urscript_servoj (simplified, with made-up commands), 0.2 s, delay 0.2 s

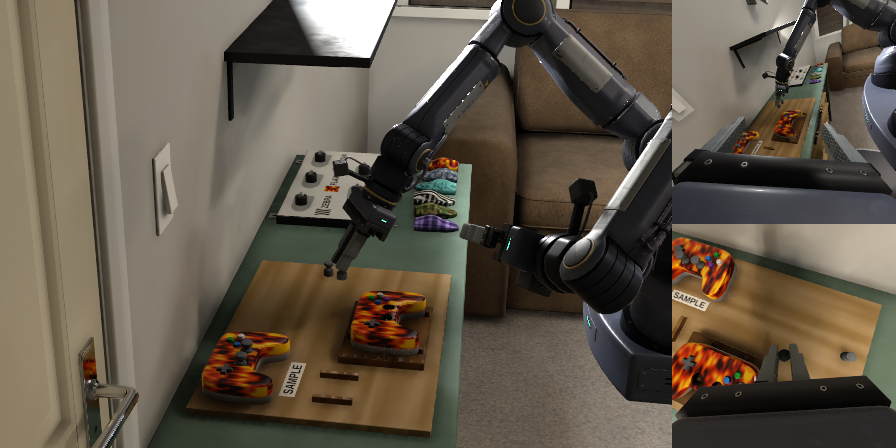R joints -8 50 12 93 119 -23 37, 594 -28 916, 45 22 -86, 43 -90 0, 15. L joints 74 7 16 107 47 97 21, 324 346 1132, 44 -86 -26, -86 -31 -40, 110. Torso joints 539. Base. Camera 359 1630 1700, 13 -91 -39, -99 -15 1
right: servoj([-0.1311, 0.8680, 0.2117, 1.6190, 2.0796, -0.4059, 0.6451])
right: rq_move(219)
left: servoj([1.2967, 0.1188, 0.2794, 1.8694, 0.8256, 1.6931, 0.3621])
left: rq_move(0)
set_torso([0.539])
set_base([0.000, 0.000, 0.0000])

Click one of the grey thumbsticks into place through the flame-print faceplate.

right: servoj([-0.5430, 0.8838, -0.0063, 1.6880, 1.9798, -0.4885, 1.2998])
right: rq_move(254)
left: servoj([1.2964, 0.1216, 0.2795, 1.8700, 0.8247, 1.6904, 0.3603])
set_torso([0.540])
set_base([0.000, 0.000, -0.0001])
